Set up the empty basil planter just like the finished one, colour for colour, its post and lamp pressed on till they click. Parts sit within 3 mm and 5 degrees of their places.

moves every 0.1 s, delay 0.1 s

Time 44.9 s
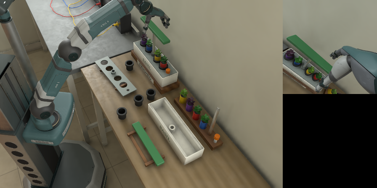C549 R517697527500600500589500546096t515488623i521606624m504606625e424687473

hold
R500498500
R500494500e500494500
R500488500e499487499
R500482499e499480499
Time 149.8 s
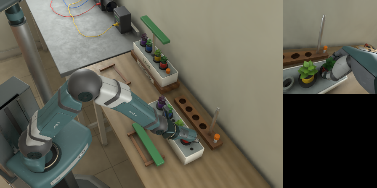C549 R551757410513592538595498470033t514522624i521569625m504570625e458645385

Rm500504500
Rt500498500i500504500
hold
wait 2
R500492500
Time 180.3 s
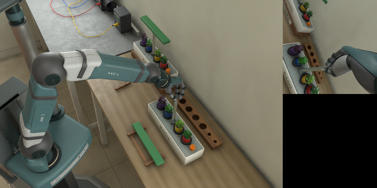C549 R538718435525595480568498573011t515534624i521560625m504560625e434632388

Rt500498500i500501500
R500500501
hold
R500497500
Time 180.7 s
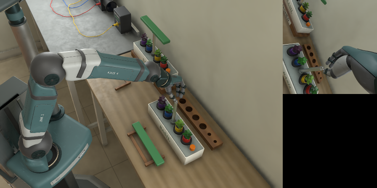C549 R538717435525595480568498573014t515532624i521561625m504561626e434632388

R500493500
R500490499
R500491499
R500494500
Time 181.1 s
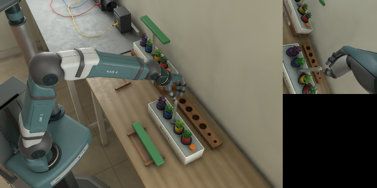C549 R538714435525595480568498573014t515532624i521561625m504561626e433631388

R500498500
hold
hold
hold
B500500492
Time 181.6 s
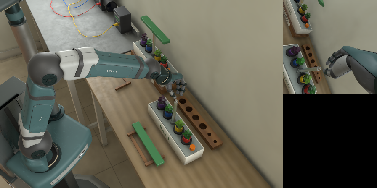C549 R538714435525595480568498573014t515532624i521561625m504561626e433631388

B500500479
R500500499 B500500462
R501500498 B500500448
R500500498500501500500 B500500437
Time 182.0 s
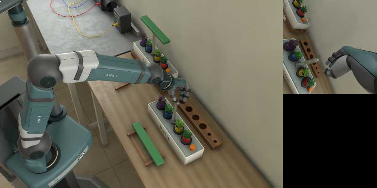C549 R542714420523595477575498566014t515532624i521561625m504561626e433631384

R500500499 B500500431
B500500427
B500500426
R500500500500500500500 B500500430
